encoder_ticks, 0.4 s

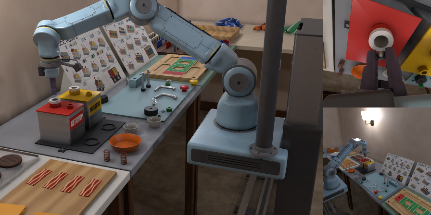R joints -8 51 31 64 -50 85 -18, 656 243 180, 0 0 -100, 50 -86 0, 11. Torso joints 513. Base. Camera -178 1432 688, 32 -87 -38, -94 -34 -1
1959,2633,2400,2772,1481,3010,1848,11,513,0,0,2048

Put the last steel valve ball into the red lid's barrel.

1958,2640,2398,2774,1482,3001,1856,0,513,0,0,2048
